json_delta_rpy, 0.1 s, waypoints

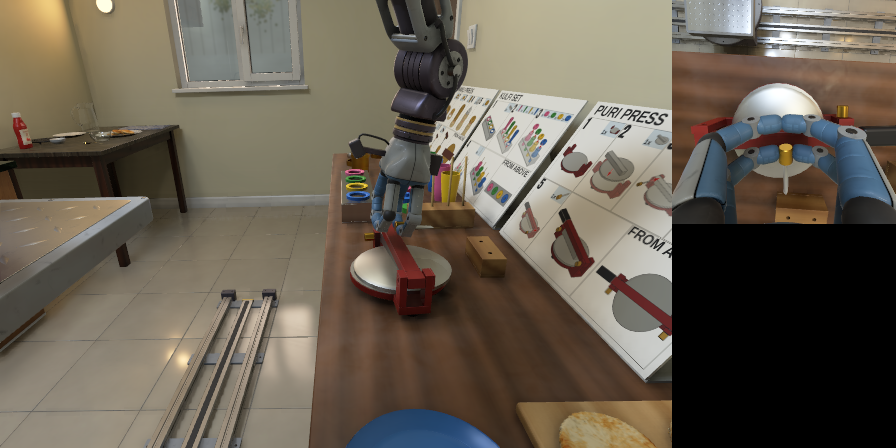R 581 408 87, -22 -2 -98, -8 100 0, 0, tips 18 -8 130, 18 5 130, -18 15 131, -18 -12 130. Base. Camera 508 -172 331, -2 93 -37, 100 1 -3

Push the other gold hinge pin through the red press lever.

{"arm": {"position": {"x": -54.3, "y": -68.9, "z": 6.6}, "rotation": {"roll": -0.5, "pitch": 0.8, "yaw": -0.1}, "thumb": {"thumb_x": 0.0, "thumb_y": 1.5, "thumb_z": -0.9}, "index": {"index_x": 0.0, "index_y": -2.0, "index_z": -2.0}, "middle": {"middle_x": 0.0, "middle_y": -3.4, "middle_z": -1.3}, "ring": {"ring_x": 0.0, "ring_y": 3.2, "ring_z": -1.6}}, "base": {"forward": 0.0, "left": -0.3, "turn_left": 0.0}}
